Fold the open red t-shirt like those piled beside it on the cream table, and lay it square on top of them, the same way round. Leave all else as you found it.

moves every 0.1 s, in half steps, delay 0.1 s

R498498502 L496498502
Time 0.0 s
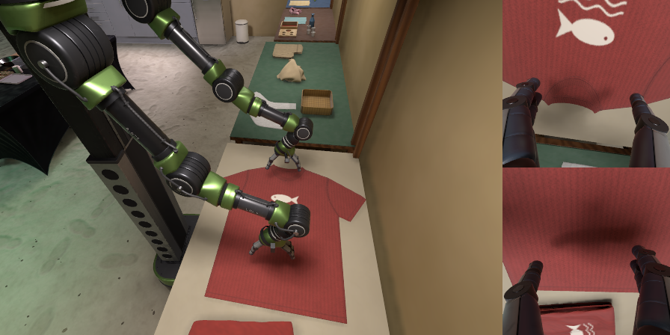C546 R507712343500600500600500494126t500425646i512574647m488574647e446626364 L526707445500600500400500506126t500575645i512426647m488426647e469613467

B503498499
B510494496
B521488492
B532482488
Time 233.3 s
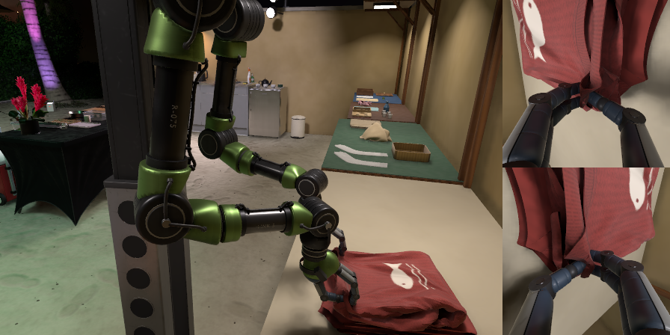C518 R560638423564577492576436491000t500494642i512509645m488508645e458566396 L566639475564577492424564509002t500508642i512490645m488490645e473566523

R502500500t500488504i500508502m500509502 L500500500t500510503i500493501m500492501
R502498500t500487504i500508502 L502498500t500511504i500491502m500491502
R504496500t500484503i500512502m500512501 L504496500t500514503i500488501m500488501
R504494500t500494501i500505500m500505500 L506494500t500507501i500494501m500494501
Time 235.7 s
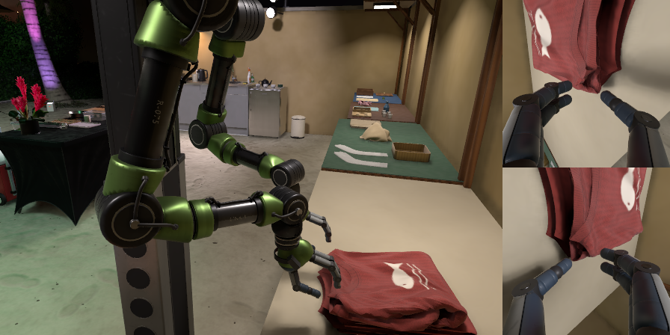C518 R546630424569572492572431491041t500470645i512529647m488529647e446562386 L552630477568573492428569509042t500530646i512471647m488471647e463561536

R496454500498500494500i500501500 L498454500498500494500t500501500i500499500m500499500
R500454500t500498500i500501500m500501500 L500456500500500494500t500501500i500499500m500498500
R504456500498500494500t500499500i500501500 L504456500500500494500t500501500i500499500
R508456498t500498500i500502500m500501500 L506456498t500502500i500498500
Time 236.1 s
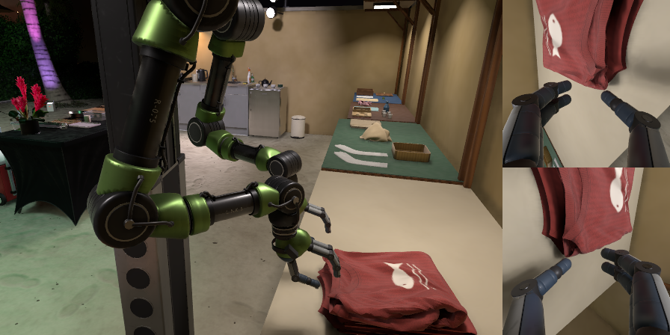C518 R545622425571570491570429491044t500469645i512530647m488530647e445561384 L551623477571570491430571508044t500531646i512470647m488470647e462560538

R512458498500500496500t500499500m500501500 L510458498500500496500
R514460498500500496500t500499500m500502500 L512460498500500496500m500499500
R514462498500500496500 L516462498500500496500
R514466498500500496500t500499500i500501500 L516466498500500496500t500501500i500499500m500499500
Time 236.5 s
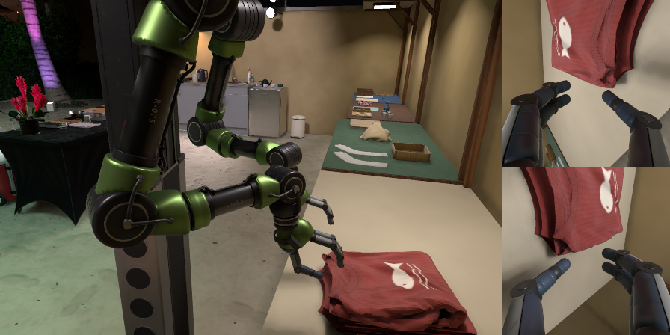C518 R547616424572569491568427492046t500468645i512531647m488531647e444561384 L552616476572569491432573508047t500532646i512469647m488469647e461560539

R514470498 L514470498m500499500
R514476498t500498500i500502500m500501500 L512476498t500501500i500498500m500498500
R512480498500500498500i500501500 L512480498500500498500t500501500
R510484500 L510484500i500499500m500499500
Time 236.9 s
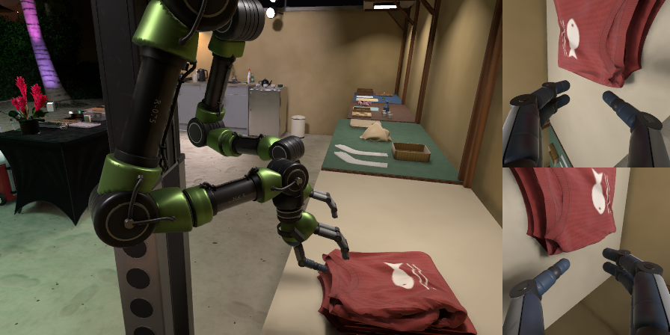C518 R549611424573568491567426492048t500467645i512532647m488532647e445561385 L555611476573568491433574508048t500533646i512468647m488468647e462560537

L506490500
R502494500
hold
hold
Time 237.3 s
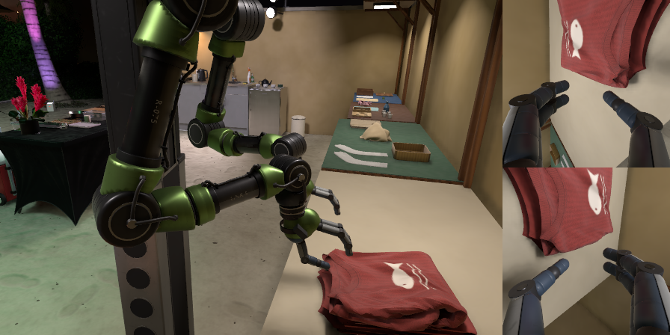C518 R550609424573567491567426492050t500466645i512533647m488533647e446562386 L556610476574567491433574508050t500534646i512467647m488467647e462561536

hold
R506500500500500498500 L506500500t500499500i500501500m500501500
R512500498t500504500i500497500m500496500 L512500498498500498500t500495499i500504499m500504499
R522500498t500503500m500497500 L520500498t500496500i500504500m500503500
R528500496498500498500t500504499i500496499m500496499 L528500496t500495499i500504499m500504499
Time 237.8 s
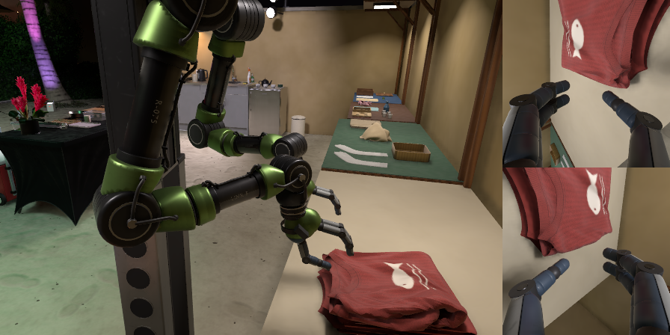C518 R551609424574567491566426492047t500467645i512532647m488531647e446562386 L557609476574567491434574508046t500531645i512469646m488469646e462561536

R536500496t500512497i500490498m500491498 L536500494500500498500t500488497i500509498m500509498
R542502496t500504500i500495500m500495500 L542502494t500496500i500505500m500504500
R550502494500500496500t500503501 L550502492500500496500m500503501
R556504494t500501500i500498500m500498500 L556502492t500500501m500500501
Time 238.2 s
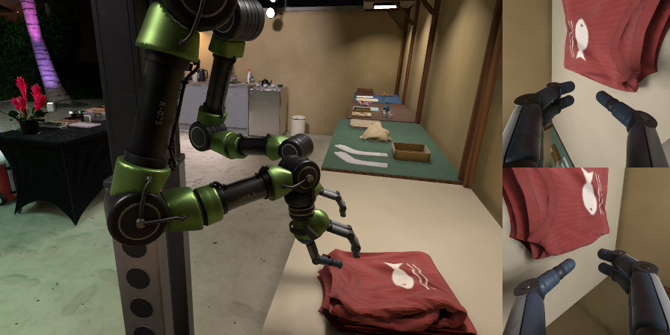C518 R557609423574566491566425492033t500475644i512525646m488525646e449563389 L562610475575566491434575508031t500524644i512476646m488475645e464562532

R564504492500500496500t500511497i500492498m500492498 L564504490500500496500t500499501i500502501m500501501
R570506492500500496500t500503501i500496501m500496501 L570506490500500496500t500497500i500502500m500502500
R574508492500500496500t500501502m500498501 L574508490500500496500t500490497i500508498m500508498
R576508492500500496500t500500501i500499500m500499500 L576508490500500496500t500496500i500505500m500505500
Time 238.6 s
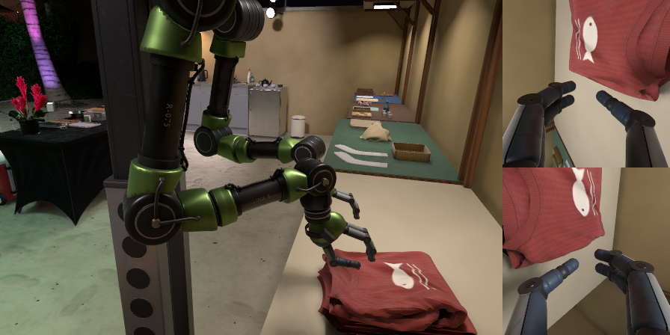C518 R567610422576565491564424492023t500480644i512520646m488520646e455565394 L572610474576565491436576508030t500523645i512477647m488476646e469565526

R576508492498500496500t500510497i500491498m500491498 L576508488500500496500
R576508492498500496500t500502500i500498500m500498500 L576510488500500496500t500500502i500503501m500502501
R576510492498500496500t500504499i500496499m500497499 L576510490500500496500t500501500i500500501m500501500
R576512492500500496500t500498502i500500501m500500501 L574512490500500496500t500495499i500504499m500504499
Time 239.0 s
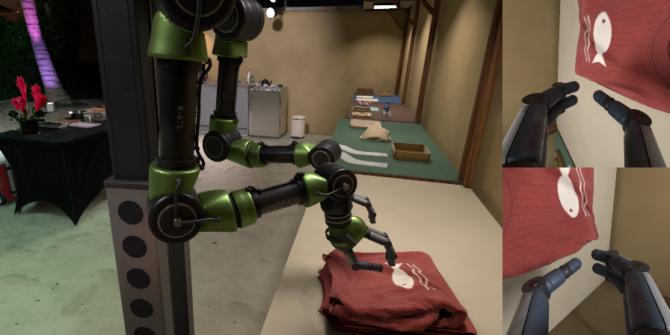C518 R579612421577563491563422493016t500484644i512516646m488516646e464567399 L585612472577563490437578508021t500519645i512482647m488481646e477567520

R576512492500500496500t500501500i500499500m500499500 L574512490498500496500t500497500i500503500m500503500
R576512492t500507498i500494499m500494499 L576512490t500497501i500505500m500504501
R580512492500500496500t500503501i500497501m500497501 L578514488500500496500t500497501i500504500m500503501
R582514492500500496500i500497501m500497501 L580514488500500496500i500503500m500504500
